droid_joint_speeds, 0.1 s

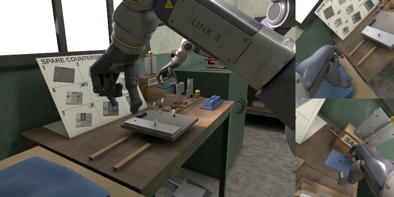R joints 58 50 -66 88 29 -74 28, 570 -333 84, 0 0 -100, 97 -24 0, 31, tips 16 15 112, 16 78 111, 6 45 63, -10 42 56, -22 41 51. L joints 76 52 -56 103 67 -91 -20, 453 342 172, 0 0 -100, -88 47 0, 41, tips 15 -9 117, 15 -85 118, 6 -44 74, -10 -40 66, -21 -39 59. Torso joints 593. Base. Camera 241 707 296, 38 -89 -25, -92 -38 -4

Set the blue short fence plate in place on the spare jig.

[-0.13, 0.41, 0.28, 0.27, 0.38, -0.49, -0.04, 0.84, 0.000, 0.000, 0.000, 0.000, 0.000, 0.000, 0.000, 0.000, 0.000, 0.000, 0.000, 0.000, 0.000, 0.000, 0.000, 0.00, -0.01, 0.00, 0.00, 0.00, 0.00, -0.01, 0.58, 0.000, 0.000, 0.000, 0.000, 0.000, 0.000, 0.000, 0.000, 0.000, 0.000, 0.000, 0.000, 0.000, 0.000, 0.000, 0.002, 0.000, 0.000, 0.00]
